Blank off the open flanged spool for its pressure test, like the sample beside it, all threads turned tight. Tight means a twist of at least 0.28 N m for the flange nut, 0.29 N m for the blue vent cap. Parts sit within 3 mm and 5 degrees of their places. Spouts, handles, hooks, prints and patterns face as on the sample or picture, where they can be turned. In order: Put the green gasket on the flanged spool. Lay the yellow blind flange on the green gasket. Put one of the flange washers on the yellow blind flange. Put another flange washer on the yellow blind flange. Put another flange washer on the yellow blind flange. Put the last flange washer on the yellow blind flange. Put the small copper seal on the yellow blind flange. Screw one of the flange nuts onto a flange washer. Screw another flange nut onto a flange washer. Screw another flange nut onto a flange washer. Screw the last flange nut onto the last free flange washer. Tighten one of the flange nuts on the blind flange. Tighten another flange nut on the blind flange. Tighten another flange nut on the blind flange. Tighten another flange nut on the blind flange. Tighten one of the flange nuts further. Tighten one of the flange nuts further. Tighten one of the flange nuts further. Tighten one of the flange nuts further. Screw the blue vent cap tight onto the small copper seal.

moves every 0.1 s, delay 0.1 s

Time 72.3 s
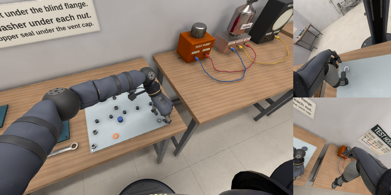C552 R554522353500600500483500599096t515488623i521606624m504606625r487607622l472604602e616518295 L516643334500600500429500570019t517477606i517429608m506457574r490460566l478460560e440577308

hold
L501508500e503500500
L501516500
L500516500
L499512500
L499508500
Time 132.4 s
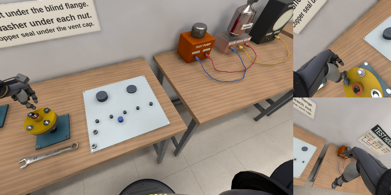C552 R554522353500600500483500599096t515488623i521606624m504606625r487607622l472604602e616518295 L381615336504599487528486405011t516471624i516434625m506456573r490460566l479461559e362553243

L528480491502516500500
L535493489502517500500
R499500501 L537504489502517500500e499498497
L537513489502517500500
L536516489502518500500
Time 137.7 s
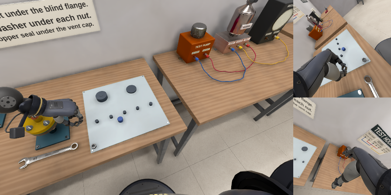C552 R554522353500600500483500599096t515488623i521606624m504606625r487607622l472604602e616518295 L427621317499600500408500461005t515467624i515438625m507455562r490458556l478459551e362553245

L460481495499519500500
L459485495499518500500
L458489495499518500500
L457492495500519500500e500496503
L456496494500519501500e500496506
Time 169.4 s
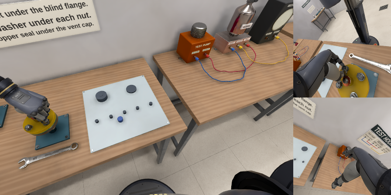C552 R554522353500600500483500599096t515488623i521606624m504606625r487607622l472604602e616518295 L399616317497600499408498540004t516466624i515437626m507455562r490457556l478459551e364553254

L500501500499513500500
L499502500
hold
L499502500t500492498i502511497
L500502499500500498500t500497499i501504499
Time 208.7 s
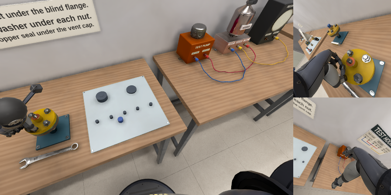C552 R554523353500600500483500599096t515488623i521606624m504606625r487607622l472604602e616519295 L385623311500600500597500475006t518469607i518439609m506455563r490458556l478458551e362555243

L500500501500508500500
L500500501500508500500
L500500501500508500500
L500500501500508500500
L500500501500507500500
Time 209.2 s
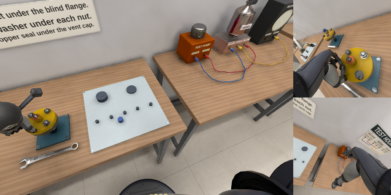C552 R554523353500600500483500599096t515488623i521606624m504606625r487607622l472604602e616519295 L385623311500600500592500461006t518469607i518439609m506455563r490458556l478458551e361555239

L500500501500505500500
L500500501500503500500
L500500501500502500500
hold
hold
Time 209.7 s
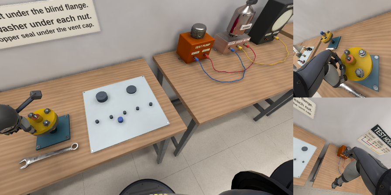C552 R554523353500600500483500599096t515488623i521606624m504606625r487607622l472604602e616519295 L385623311500600500589500454006t518469607i518439609m506455563r490458556l478458551e361554236

L500500501500503500500
L500500501500506500500
L500500501500508500500
L500500501500508500500
L500500501500508500500
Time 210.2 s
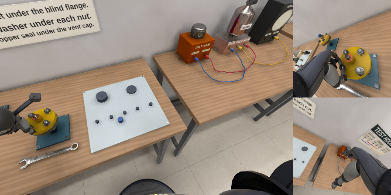C552 R554523353500600500483500599096t515488623i521606624m504606625r487607622l472604602e616519295 L385623311500600500584500445006t518469607i518439609m506455563r490458556l478458551e361554234

L500500501500508500500
L500500501500508500500
L500500501500507500500
L500500501500504500500
hold
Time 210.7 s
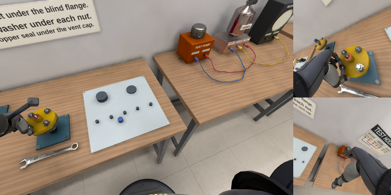C552 R554523353500600500483500599096t515488623i521606624m504606625r487607622l472604602e616519295 L385623311500600500575500434006t518469607i518439609m506455563r490458556l478458551e361553230

hold
L500500501500503500500
L500500501500507500500
L500500501500508500500
L500500501500508500500
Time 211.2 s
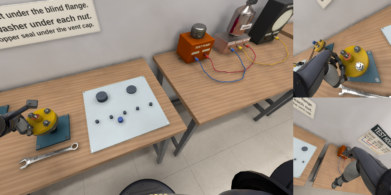C552 R554523353500600500483500599096t515488623i521606624m504606625r487607622l472604602e616519295 L385623311500600500570500429006t518469607i518439609m506455563r490458556l478458551e361553228

L500500501500508500500
L500500501500508500500
L500500501500508500500
L500500501500507500500
L500500501500504500500
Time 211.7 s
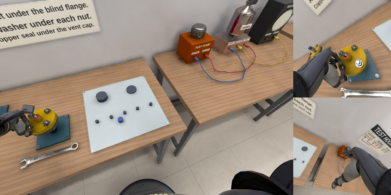C552 R554523353500600500483500599096t515488623i521606624m504606625r487607622l472604602e616519295 L385623311500600500559500419006t518469607i518439609m506455563r490458556l478458551e361552224

hold
hold
L500500501500503500500
L500500501500507500500
L500500501500508500500
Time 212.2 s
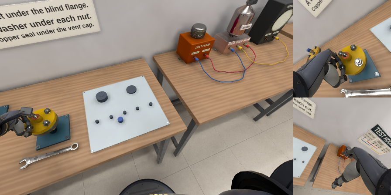C552 R554523353500600500483500599096t515488623i521606624m504606625r487607622l472604602e616519295 L385623311500600500554500416006t518469607i518439609m506455563r490458556l478458551e361552222

L500500501500508500500
L500500501500508500500
L500500501500508500500
L500500501500507500500
L500500501500507500500
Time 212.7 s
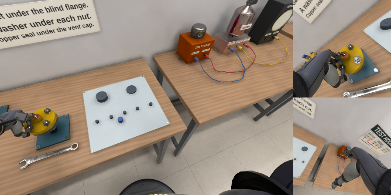C552 R554523353500600500483500599096t515488623i521606624m504606625r487607622l472604602e616519295 L385623312500600500540500408006t518469607i518439609m506455563r490458556l478458551e362551219

hold
hold
hold
L500500501500504500500
L500500501500507500500
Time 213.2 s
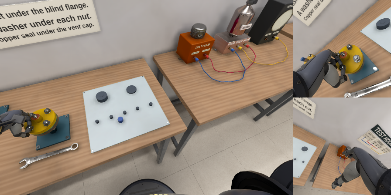C552 R554523353500600500483500599096t515488623i521606624m504606625r487607622l472604602e616519295 L385623312500600500535500406006t518469607i518439609m506455563r490458556l478458551e362551218

L500500501500508500500
L500500501500508500500
L500500501500508500500
L500500501500508500500
L500500501500508500500
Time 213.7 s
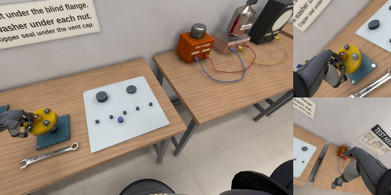C552 R554523353500600500483500599096t515488623i521606624m504606625r487607622l472604602e616519295 L385623312500600500520500402006t518469607i518439609m506455563r490458556l478458551e362550216

L500500501500507500500
L500500501500504500500
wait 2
Lt501484491i504517489r500499500
Lt500494497i501506497
Lt500501500i500499500r500501500
Lt500502500i500498500r500501500
Lt500504501i500496500
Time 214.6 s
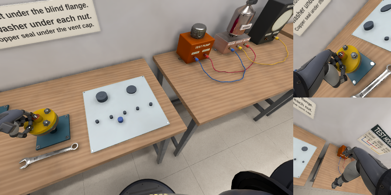C552 R554523353500600500483500599096t515488623i521606624m504606625r487607622l472604602e616519295 L385623312500600500512500401007t518469607i518439609m506455563r490458556l478458551e362550215

Lt500505500i500496500
Lt499505500i499494499m500501505r500500503l501502502
Lt499502499i499496499m500500506r500501504l501503504
Lt500499499i500498499m500500506r500501508l500501504
Lm500500506l500501502
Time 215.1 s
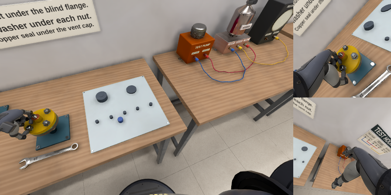C552 R554523353500600500483500599096t515488623i521606624m504606625r487607622l472604602e616519295 L385623312500600500512500401016t517475607i517432608m507456567r490459559l478460553e362550215

L500499500i500501500m500501505l500500502
L500495500t500499500r500500502
L499491502l500500502
L495489513500502500500
L490489526499504500500l500500502
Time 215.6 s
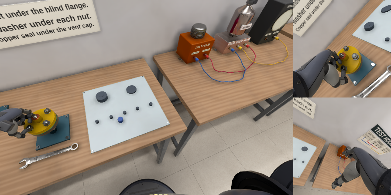C552 R554523353500600500483500599096t515488623i521606624m504606625r487607622l472604602e616519295 L385621312500600500512500401014t517474606i517433608m506457574r490460565l478460557e362550215

L488497532499505500500
L489506530500505500500l501501502
L493510518l501500501
L498510505l501500501
L500507499501501500500
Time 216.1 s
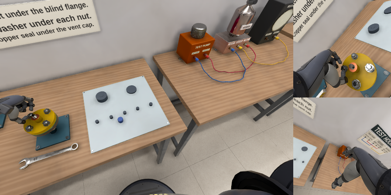C553 R554523353500600500483500599096t515488623i521606624m504606625r487607622l472604602e616519295 L380621326500600499504499400013t517473606i517433608m506457574r490460566l479461559e361552226

L500504498
hold
hold
hold
hold
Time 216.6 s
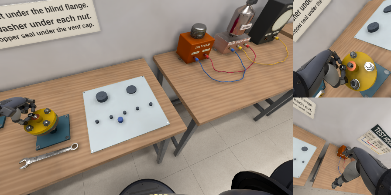C552 R554523353500600500483500599096t515488623i521606624m504606625r487607622l472604602e616519295 L380623326500600500504500400013t517473606i517433608m506457574r490460566l479461560e361552227

Lt500496500i500504500
Lt500495500i500505500
Li500505500
Lt500502500i501505500
L500500501i501505500
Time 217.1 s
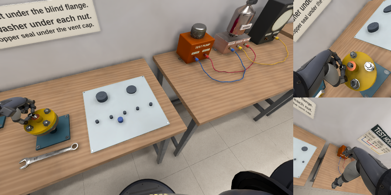C552 R554523353500600500483500599096t515488623i521606624m504606625r487607622l472604602e616519295 L380623326500600500504500400008t517470607i518437608m507457574r490460566l479461560e361552227

Lt500501499i500501499
Lt501492497i501507496m500500499r500500499l500500499
Lt502483493i503513491m500500497r500500497l500500497
Lt502479489i504518488
Lm500500497r500500497l501500497
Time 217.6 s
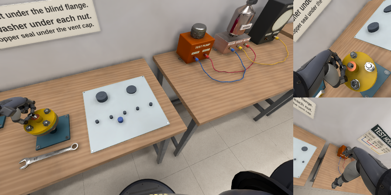C552 R554523353500600500483500599096t515488623i521606624m504606625r487607622l472604602e616519295 L380623326500600500504500400006t518470606i520440608m507457573r490460565l479460558e361552227

Lt502479489i501520487m500500497r500500497l501500498
L500500500500503501500m500500497l500500498
L499500501500507500500i504521486m500500497r500500497l500500498
L499500501500512500500t504479488m500500497l500500498
L499501501500516500500m500500497r500499497l500499498
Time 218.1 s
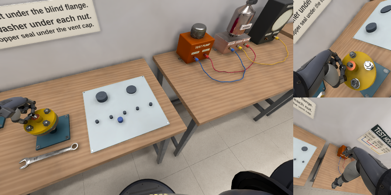C552 R554523353500600500483500599096t515488623i521606624m504606625r487607622l472604602e616519295 L380623326500600500498500400006t517469607i518440609m507457568r491460560l479460555e361552227

L500501501500514500500
L500501501500510500500m500499498r499499498l500499498
L500501501500509500500
L500501501500508500500
L500501501500508500500t501479487m500499499r500498499l500499499
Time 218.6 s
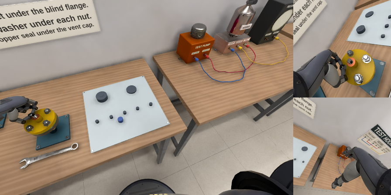C552 R554523353500600500483500599096t515488623i521606624m504606625r487607622l472604602e616519295 L380623326500600500476500403006t519469607i518440609m507456564r490459557l478459552e361553228

L500501501500509500500
L500501501500509500500
L501501501500508500500
L501501501500508500500
L501501501500509500500
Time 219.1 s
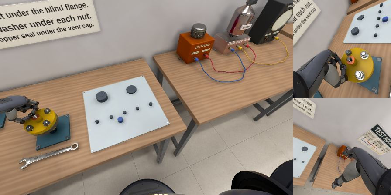C552 R554523353500600500483500599096t515488623i521606624m504606625r487607622l472604602e616519295 L380623326500600500462500408007t520469607i518440609m507455563r490457556l478458551e361553229

L501501501500509500500
L501501501500509500500
L501501501500509500500
L501501501500509500500
L502501500500509500500
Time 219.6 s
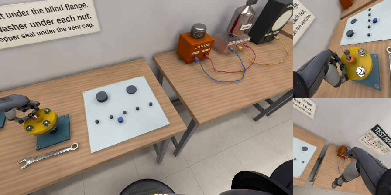C552 R554523353500600500483500599096t515488623i521606624m504606625r487607622l472604602e616519295 L380623326500600500448500415007t521469607i518439609m507455563r490457556l478458551e361554231

L502501500500508499500t497479487i505522485
L502501500499508499500
L502501500499509500500
L502501500500509500500
L502501500500508500500
